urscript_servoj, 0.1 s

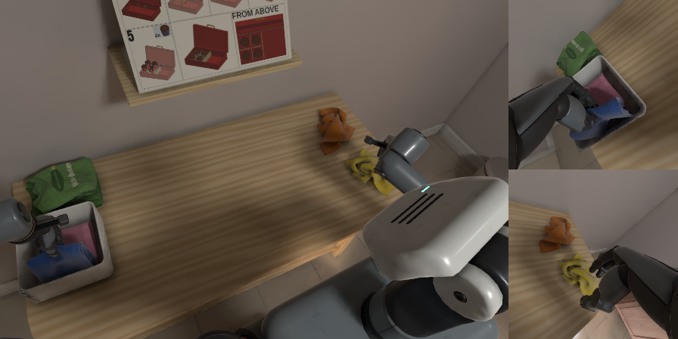R joints -24 52 9 132 19 -90 73, 402 -478 963, -1 2 -100, 56 -83 -2, 50, tips 17 13 123, 27 80 125, 6 80 125, -16 80 121. L joints 88 85 -124 78 -58 40 171, 535 437 924, -38 2 -93, -93 5 38, 3, tips 11 -41 121, 24 -58 124, 6 -63 124, -13 -56 122. Torso joints 707. Base. Camera 66 227 1757, 48 -34 -81, -46 -88 10
servoj([-0.4204, 0.9020, 0.1639, 2.2965, 0.3262, -1.5645, 1.2809]) # right
rq_move(122) # right
set_thumb([0.017, 0.013, 0.123]) # right
set_index([0.027, 0.080, 0.125]) # right
set_middle([0.006, 0.080, 0.125]) # right
set_ring([-0.016, 0.080, 0.121]) # right
servoj([1.5444, 1.4854, -2.1650, 1.3652, -1.0175, 0.6970, 2.9826]) # left
rq_move(247) # left
set_thumb([0.011, -0.041, 0.121]) # left
set_index([0.024, -0.058, 0.124]) # left
set_middle([0.006, -0.063, 0.124]) # left
set_ring([-0.013, -0.056, 0.122]) # left
set_torso([0.707])
set_base([0.000, 0.000, 0.0000])

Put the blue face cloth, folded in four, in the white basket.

rq_move(121) # right
set_thumb([0.016, 0.014, 0.123]) # right
set_index([0.026, 0.080, 0.125]) # right
set_ring([-0.015, 0.081, 0.121]) # right
servoj([1.5172, 1.4499, -2.1575, 1.3238, -0.9889, 0.7090, 2.9641]) # left
rq_move(254) # left
set_thumb([0.021, -0.071, 0.106]) # left
set_index([0.023, -0.041, 0.116]) # left
set_middle([0.006, -0.051, 0.119]) # left
set_ring([-0.014, -0.056, 0.121]) # left
set_base([0.000, 0.000, -0.0001])
